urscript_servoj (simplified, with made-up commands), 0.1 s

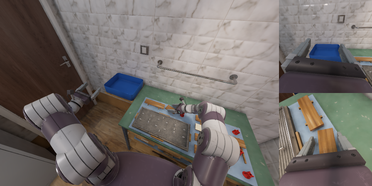R joints 17 48 39 56 -106 -49 -132, 603 -179 38, 42 64 -65, 83 -55 0, 74. L joints 60 -5 59 90 -70 -82 -160, 442 430 333, 98 -16 7, -14 -97 -21, 94. Torso joints 697. Base. Camera 23 16 757, 70 14 -70, 19 -98 0
right: servoj([0.2890, 0.8369, 0.6830, 0.9856, -1.8430, -0.8629, -2.2968])
right: rq_move(54)
left: servoj([1.0434, -0.0788, 1.0382, 1.5785, -1.2233, -1.4266, -2.7879])
left: rq_move(0)
set_torso([0.697])
set_base([0.000, 0.000, 0.0000])

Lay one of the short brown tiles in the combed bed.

right: servoj([0.2857, 0.8525, 0.6868, 0.9751, -1.8372, -0.8508, -2.3095])
left: servoj([1.0440, -0.0784, 1.0387, 1.5783, -1.2235, -1.4275, -2.7885])
set_base([0.000, 0.000, 0.0002])
